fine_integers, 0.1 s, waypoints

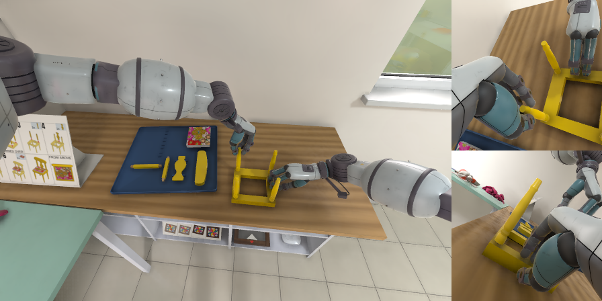R 632 -153 35, 0 57 -82, -1 82 57, 18, tips 21 38 153, 30 77 154, 6 77 154. L 700 13 154, -12 14 -98, -67 72 19, 6, tips 21 -45 152, 34 -77 155, 8 -67 151. Base. Head 6 46. Camera 183 8 686, 69 7 -72, 10 -99 0
63182,-15262,3528,-227,29964,9329,1833,2137,3849,15303,3004,7720,15432,616,7723,15439,69966,1294,15424,11271,-28540,-2737,628,2093,-4483,15188,3398,-7650,15480,797,-6651,15111,0,0,0,1051,8032

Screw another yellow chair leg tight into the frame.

63122,-15392,2835,-150,30112,9146,394,2113,3862,15337,3000,7727,15521,604,6775,15106,70038,900,15520,16056,-25896,-2344,572,2086,-4394,15188,3381,-7587,15464,792,-6678,15169,47,31,3,1018,8034
